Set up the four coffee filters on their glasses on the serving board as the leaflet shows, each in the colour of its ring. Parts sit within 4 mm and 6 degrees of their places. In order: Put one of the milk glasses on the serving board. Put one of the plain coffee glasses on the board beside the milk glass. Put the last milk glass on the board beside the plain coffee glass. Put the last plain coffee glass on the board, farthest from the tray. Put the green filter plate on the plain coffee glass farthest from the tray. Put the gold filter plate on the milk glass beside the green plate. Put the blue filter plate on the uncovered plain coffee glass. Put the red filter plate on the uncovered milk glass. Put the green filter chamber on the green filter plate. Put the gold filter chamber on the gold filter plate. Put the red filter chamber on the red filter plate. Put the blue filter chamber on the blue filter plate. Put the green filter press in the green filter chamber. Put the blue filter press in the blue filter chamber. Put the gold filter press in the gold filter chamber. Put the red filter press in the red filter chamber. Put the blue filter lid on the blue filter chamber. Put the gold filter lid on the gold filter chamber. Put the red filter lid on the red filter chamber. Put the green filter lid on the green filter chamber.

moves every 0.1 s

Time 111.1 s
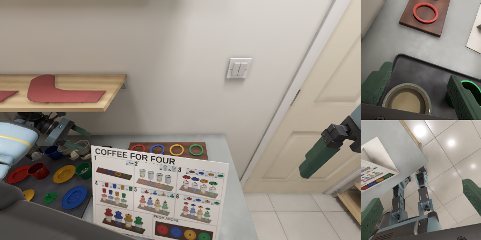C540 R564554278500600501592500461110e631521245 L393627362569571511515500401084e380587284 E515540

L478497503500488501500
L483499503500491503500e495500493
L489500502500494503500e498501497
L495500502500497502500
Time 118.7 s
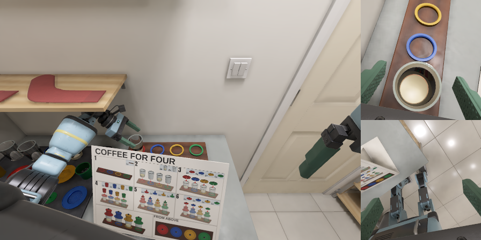C540 R564554278500600501592500461110e631521245 L450628370567574501501500400092e400598294 E515540

hold
hold
B500500501
B500504507
B501512519
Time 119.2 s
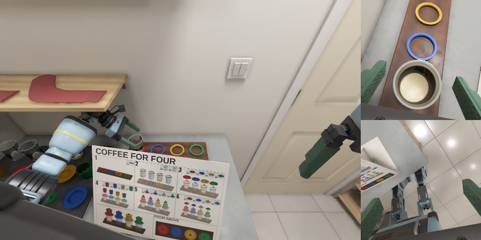C540 R564554278500600501592500461110e630521245 L449628370567574501502500400092e400598294 E515540

B502520533
B502525543
B502529549
B501530551
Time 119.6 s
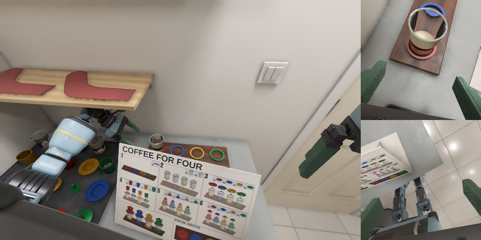C540 R564554278500600501592500461110e628521248 L449629370567574501502500400092e397598292 E515540

B501529548
B502525542
B502519532
B501511520
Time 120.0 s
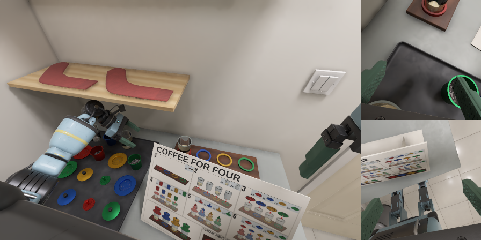C540 R564553277500600500592500461110e631521244 L450629370567574501502500400092e401598293 E515540

hold
L503499498500500501500
hold
hold
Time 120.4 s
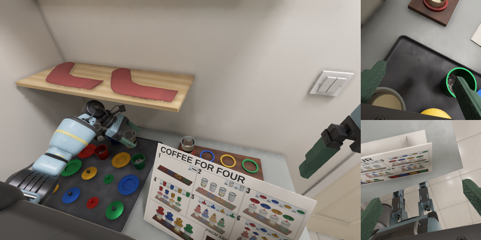C540 R564554278500600501592500461110e630521245 L450628370567575501502500400092e400598294 E515540

hold
hold
hold
hold
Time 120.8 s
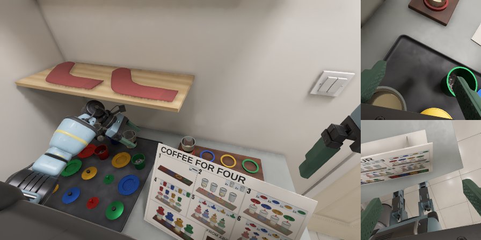C540 R564554278500600501592500461110e631521244 L450629370567575501502500400092e400598294 E515540

hold
hold
L492499501500496500500
L484498503500492500500
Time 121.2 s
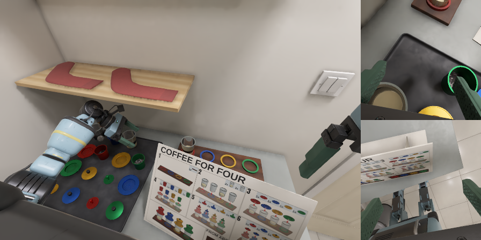C540 R564554278500600501592500461110e631521244 L447628370566575504506500400092e399598293 E515540

L475498505500488499500
L468499509500484499500
L464499510500482500500
L465499511500481500500
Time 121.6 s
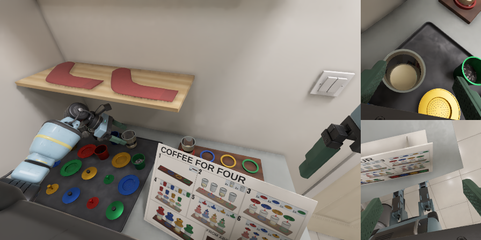C540 R564554278500600501592500461110e631521244 L433628374564574520530500405092e393598288 E515540

L464499512500481500500e489500489
L464499513500482501500e491500491
L464499514500482501500e491498493
L464499514500481501500e492497494
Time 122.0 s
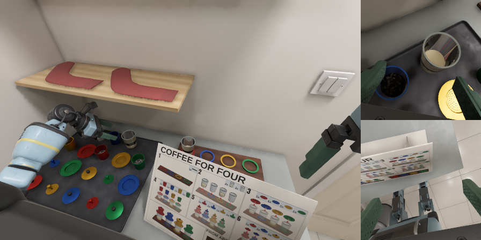C540 R564553277500600501592500461110e631521244 L417627380555575537556500417092e388597283 E515540

L464498515500481500500e493496496
L464498515500481500500e495496498
L464499515500482500500e496497499
L464499516500482501500e497495501
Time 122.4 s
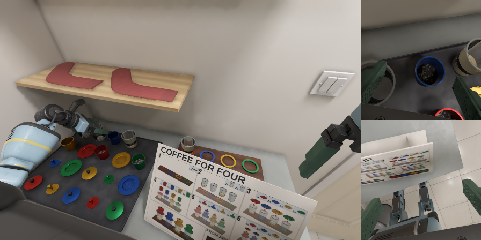C540 R564554278500600501592500461110e631521244 L401627386543575551577500436092e385595282 E515540

L464500516500481501500e498496503
L464498516501481500500
L464500515500482500500
L464499515500482500500
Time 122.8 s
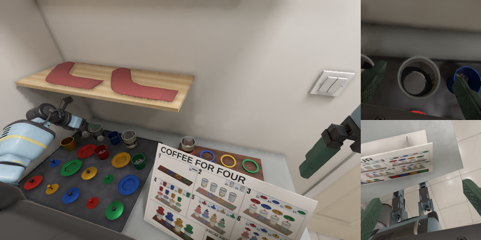C540 R564554277500600501592500461110e631521245 L387626393529575560590499457092e385593284 E515540

L465500514500481500500
L465501513500481501500
L465500513501481501500
L467499512501482500500
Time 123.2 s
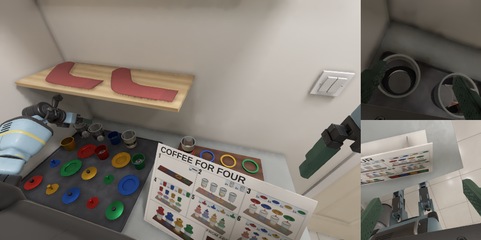C540 R564554277500600501592500461110e631521244 L369626399508574566599500488092e385589288 E515540

L474500509500486500500
L483500506500491501500e506496509
L492501503500495501500
L498500501
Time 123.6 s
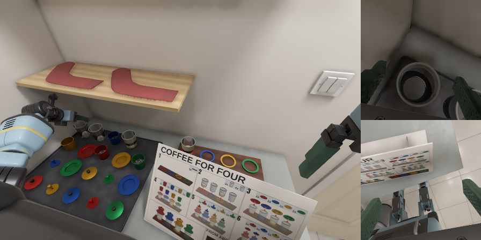C540 R564554278500600501592500461110e631521245 L363627402500575567600500500092e387587292 E515540

L500500500500500500500
L500500500
hold
L500501500
L501506502
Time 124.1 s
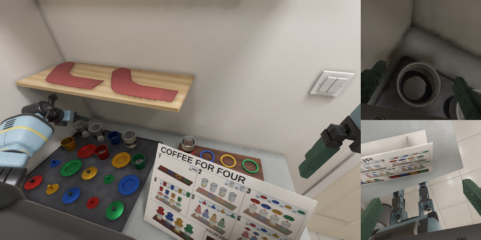C540 R564554278500600501592500461110e631521245 L363627402500574567600500500092e387587292 E515540

L503513504
L502517504
L501518502
L501516500
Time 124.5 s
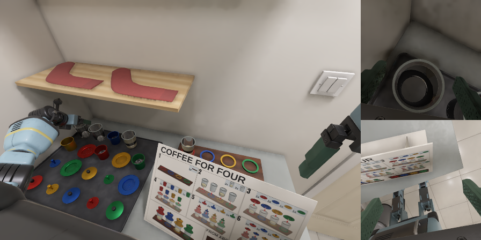C540 R564554278500600501592500461110e631521244 L363634403500575567600500500092e390588294 E515540

L500513499
L499507499
L500502500
hold
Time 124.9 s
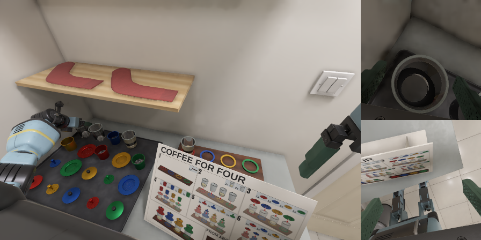C540 R564554278500600501592500461110e631521245 L363637403500574567600500500092e391588295 E515540

L500500500500500500460
L500500500500500500460
L500500500500500500460
L500500500500500500460
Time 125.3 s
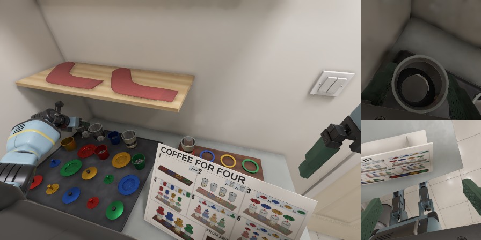C540 R564554278500600501592500461110e631521245 L363637403500574567600500500066e391588295 E515540

L500500500500500500490
L500500500500500500490
L500500500500500500490
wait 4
L500491500500501500500
L501481498500503500500
L505473489500509500500
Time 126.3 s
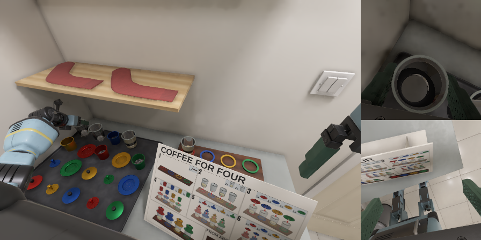C540 R564554278500600501592500461110e631521244 L364633402501574567600500498066e389588293 E515540

L510471478500515500500
L513472469501518500500e477506469
L517477462500519500500e478507465
L521485457500519500500e479507462
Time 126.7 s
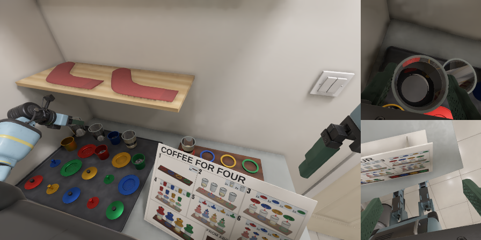C540 R564554278500600501592500461110e631521245 L369622390517574564596501474066e380590281 E515540

L525491454500519499500e481508461
L528495453500519499500e486509462
L531497453500518500500e491510464
L534496456500515500500
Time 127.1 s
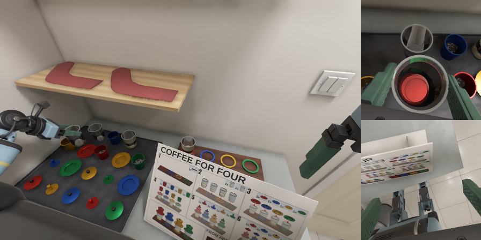C540 R564553277500600501592500461110e631521244 L381618369534574558586501448066e373594263 E515540

L537497457499513500500
L538498458499512499500
L539501460500509499500
L541503463500507499500e508515472
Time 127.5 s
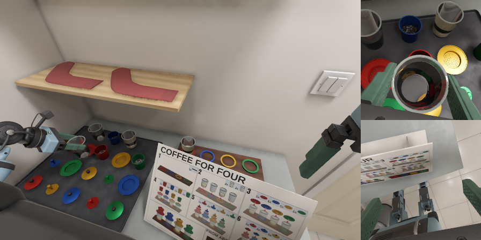C540 R564553277500600501592500461110e631521244 L395617353543575551577500436066e373598249 E515540

L542504465500505500500e510515475
L545504468500503500500e510513478
L547503471500502499500e510511481
L546500474500502499500e509509487
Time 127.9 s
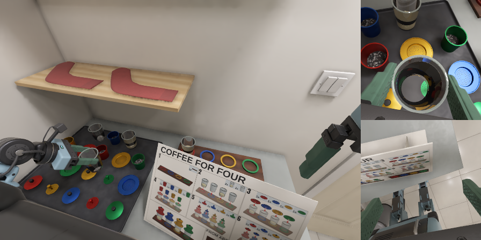C540 R564553277500600501592500461110e631521245 L417619336546574549572501431066e378604239 E515540

L544499476e509509491
L535500482
L525499488500501500500
L512499493
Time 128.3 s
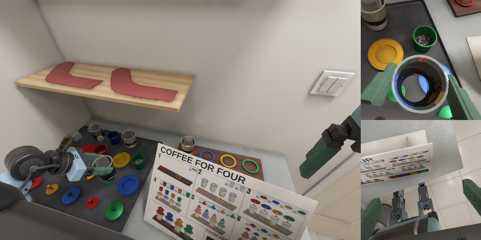C540 R564553277500600501592500461110e630521244 L432619329547574548572500430066e381607236 E515540

L503499498
L500500500
hold
hold
B498503494
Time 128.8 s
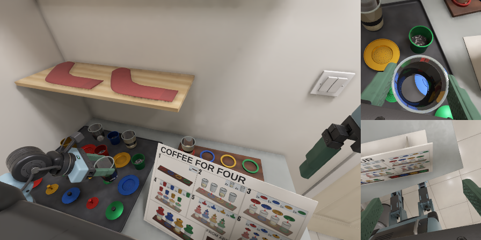C540 R564553277500600501592500461110e631521244 L434619328547574548571500430066e381607236 E515540

B494507484
B491513473
B487518464
B484523454
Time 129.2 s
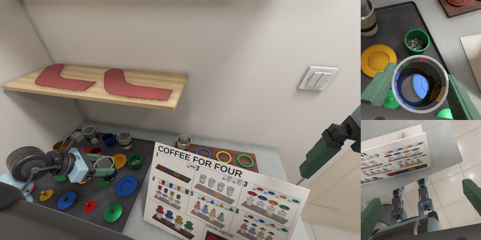C540 R564553277500600501592500461110e630521244 L434619328547575548571500430066e380607236 E515540

B481527445
B479531439
B478534433
B477536429
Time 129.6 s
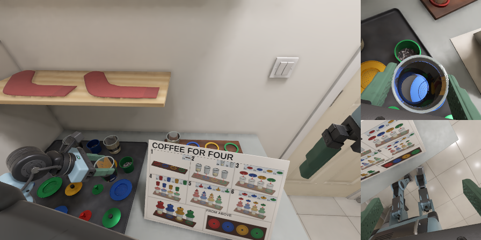C540 R564553277500600501592500461110e630521245 L434619328547575548571500430066e380607236 E515540

B476537426
B476537426
B476537426
B476536429
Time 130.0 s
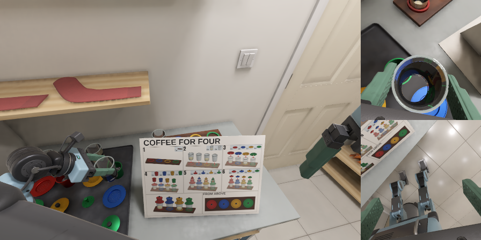C540 R564553277500600501592500461110e631521245 L434619328547574548571500430066e381607236 E515540

B478533433
B480530438
B482527445
B484523454
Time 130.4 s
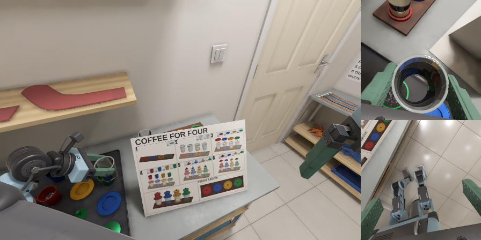C540 R564553277500600501592500461110e631521244 L434619328547574548571500430066e381607236 E515540

B487518463
B490513473
B494508484
B498503494
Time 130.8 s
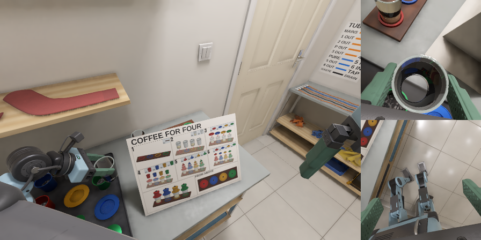C540 R564553277500600501592500461110e631521244 L434619328547574548571500430066e381607237 E515540

hold
hold
hold
hold
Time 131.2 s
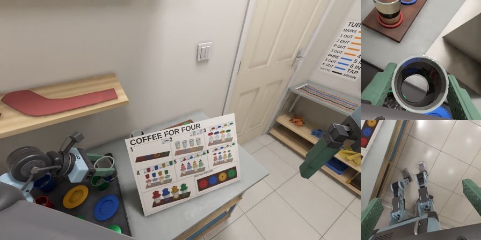C540 R564553277500600501592500461110e630521244 L434619328547574548571500430066e381607236 E515540

hold
hold
hold
Le493493500
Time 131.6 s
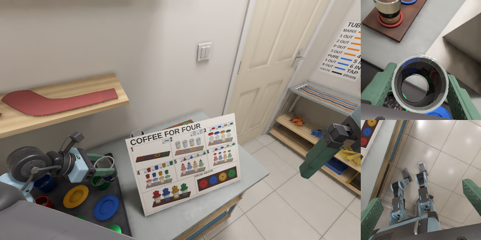C540 R564553277500600501592500461110e631521244 L434619328547574548571500430066e381607236 E515540

Le481481501
Le475473501
Le476470503
Le477468504
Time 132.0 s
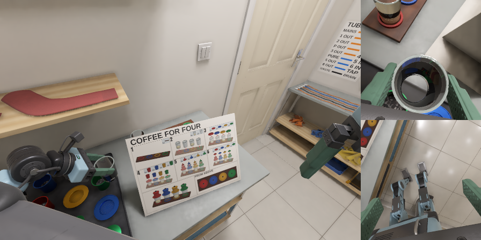C540 R564553277500600501592500461110e631521244 L434619328547574548571500430066e371597237 E515540

L500500500e479469505
Le482469506
Le485472506
L500499500
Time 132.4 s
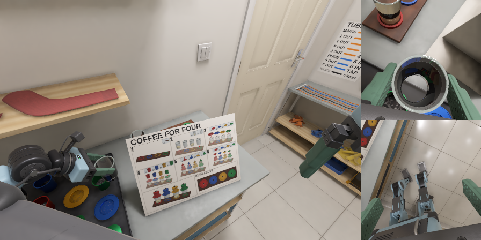C540 R564553277500600501592500461110e631521244 L434619328547575547571500430066e363583239 E515540

hold
hold
hold
hold
L509506504500503500500
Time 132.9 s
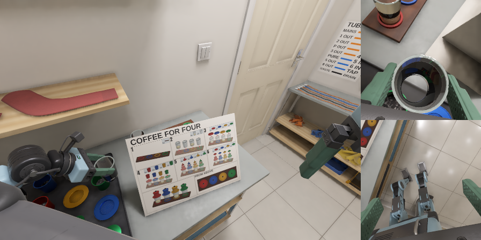C540 R564553277500600501592500461110e631521244 L434619328547574547571500430066e363583240 E515540

L517512509500505500500
L516517517500507500500
L511520524500510500500
L504517533501511500500
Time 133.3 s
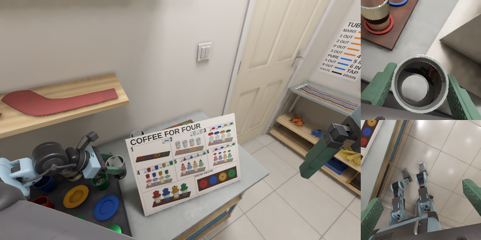C540 R564553277500600501592500461110e631521244 L440626334552575541563500422066e363581252 E515540

L498513540501510500500e514512533
L505505538500511500500e521522532
L517498533500512500500
L525493531500512500500
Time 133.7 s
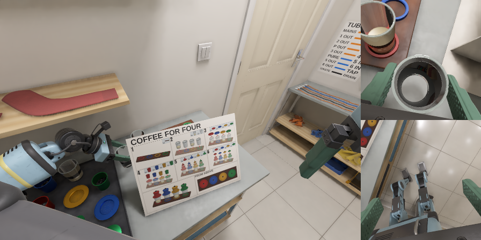C540 R564553277500600501592500461110e631521244 L443630349558574533550500413066e371588268 E515540

L534494529500510500500
L542495528500506500500
L545498529500500500500
L542499530501494500500
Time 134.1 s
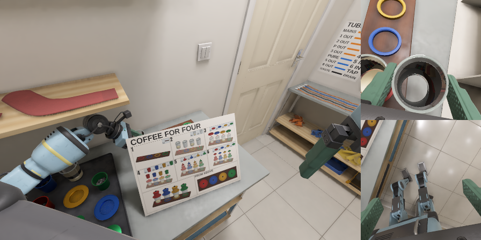C540 R564553277500600501592500461110e631521244 L461628364561575526539500408066e388596284 E515540

L532500528501487500500
L522500524501482499500
L514500518500481499500
L509501513500483500500
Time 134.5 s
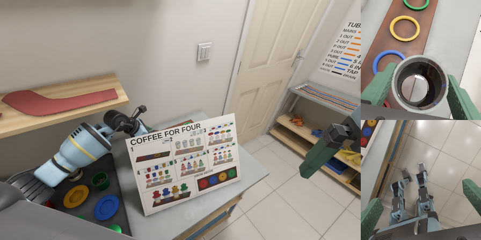C540 R564553277500600501592500461110e631521244 L473628375554574539559500419066e399599291 E515540

L507502507501487500500
L506502502501491500500
L503501500500495500500
hold
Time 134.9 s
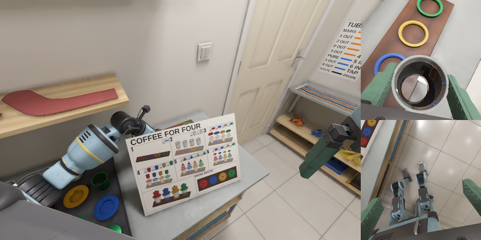C540 R564553277500600501592500461110e631521244 L475629377547574547570500429066e402602291 E515540

hold
L497500509
L495500519
L495500526
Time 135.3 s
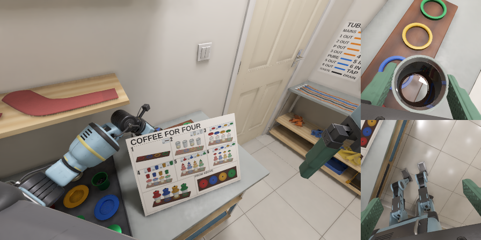C540 R564553277500600501592500461110e631521245 L474629381548574547570500429066e404601293 E515540

L495502528
L495503523
L496504516
L498506508
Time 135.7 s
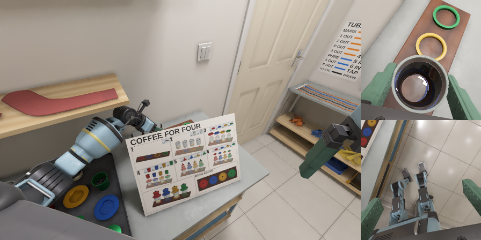C540 R564554277500600501592500461110e631521244 L472630391547574547570500429066e408598298 E515540

L500508502
L500509500
L499508500
hold
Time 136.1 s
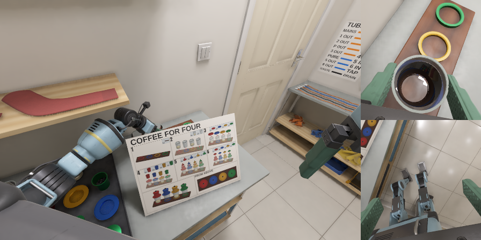C540 R564553277500600501592500461110e631521244 L472634392547574547570500429066e409599298 E515540

L500501499
hold
hold
L500501500499500500516
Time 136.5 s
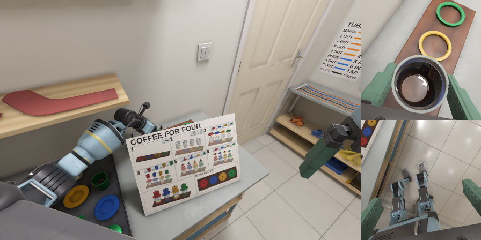C540 R564553277500600501592500461110e631521244 L472634392547574547570501429066e409599298 E515540

hold
L500501500500500500500
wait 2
L500499500
hold
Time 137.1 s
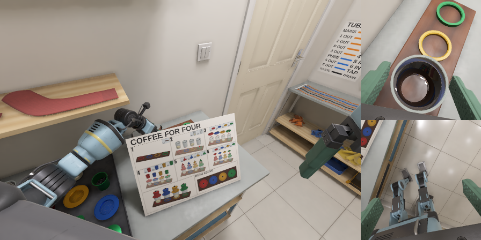C540 R564554277500600501592500461110e631521244 L472634392547574547570500429082e409599298 E515540

hold
hold
L500493500
L499485500
L497482498500499499500
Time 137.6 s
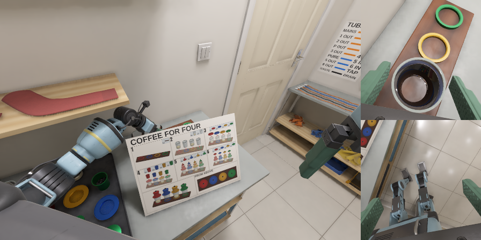C540 R564553277500600501592500461110e631521244 L472632392547574547570500429082e409598298 E515540

L492484495501498498510e491502494
L481488489503495497500
L470493482504492497500
L465497478502490499500
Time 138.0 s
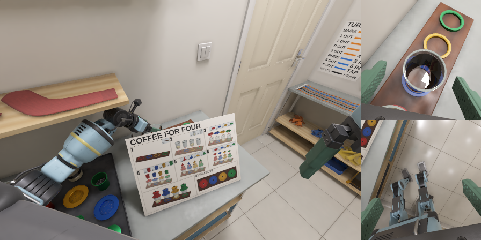C540 R564553277500600501592500461110e630521244 L464626386546571554576500435092e400600291 E515540

L466500477498489501500
L474502481496491502500
L483503488497494503500
L491503494498497502500
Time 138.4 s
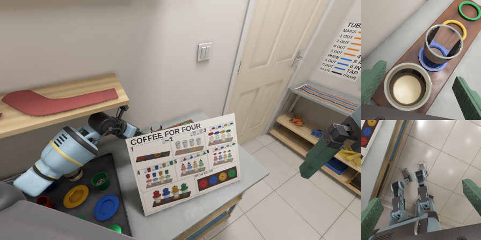C540 R564553277500600501592500461110e631521244 L452626378537574557584500445092e390599283 E515540

hold
hold
hold
B500499503
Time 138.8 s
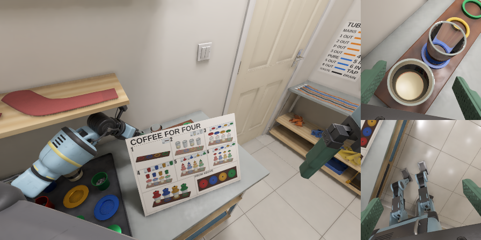C540 R564553277500600501592500461110e631521244 L451627378536574556584500446092e390599283 E515540

B501495510
B503490521
B505485533
B506481544
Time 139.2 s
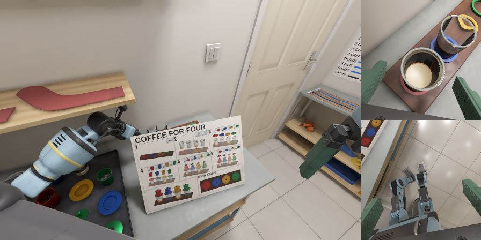C540 R564553277500600501592500461110e631521245 L451627378536574556584500446092e390599283 E515540

B507477553
B508473560
B510470566
B511469571
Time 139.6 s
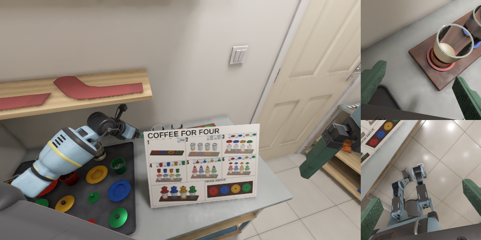C540 R564553277500600501592500461110e630521241 L451626378536574556584500446092e390599286 E515540

L501500501 B511468575
B511467576
B511467576
B511468574
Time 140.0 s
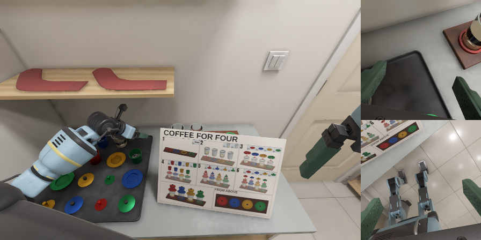C540 R564553277500600501592500461110e629521241 L451626378536574556584500446092e390599287 E515540

B511469571
B510471565
B508474558
B506478549
